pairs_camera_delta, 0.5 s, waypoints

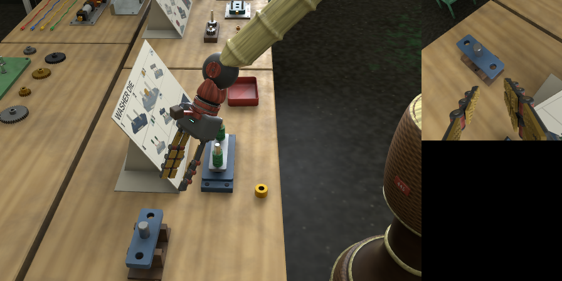R -82 88 1023, -38 88 29, -65 -47 59, 46. Camera 874, -3 -77 -64

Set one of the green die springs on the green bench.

position x=+101 y=-101 z=+115 rotation rx=-0.9 ry=+6.3 rz=+5.6
